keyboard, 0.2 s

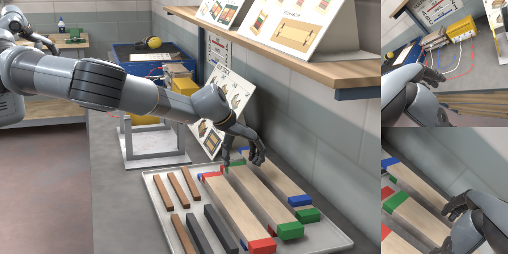R 141 499 1043, -1 100 1, 94 0 34, 65, tips 17 6 124, 27 87 125, 6 88 125, -16 88 121. L -586 348 1636, 0 100 0, -67 0 -74, 96, tips 17 13 122, 29 -106 123, 6 -107 125, -18 -107 121. Camera 625, 0 36 93, 100 0 0

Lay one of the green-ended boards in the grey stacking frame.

R> d28 f21 s24 e2
